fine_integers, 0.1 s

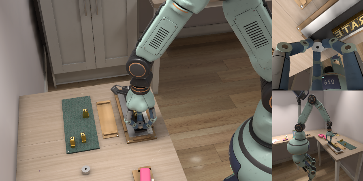R 369 -57 60, 0 0 -100, -76 -65 0, 20, tips 0 -18 146, 15 10 146, -16 7 146. Base. Camera 320 775 922, 6 -76 -65, -100 -7 0
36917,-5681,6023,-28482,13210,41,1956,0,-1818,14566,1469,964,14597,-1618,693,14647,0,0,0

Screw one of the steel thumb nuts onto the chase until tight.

36924,-5686,6019,-24818,19277,16,492,0,-306,13831,-634,-236,13296,632,-232,13387,-7,10,1
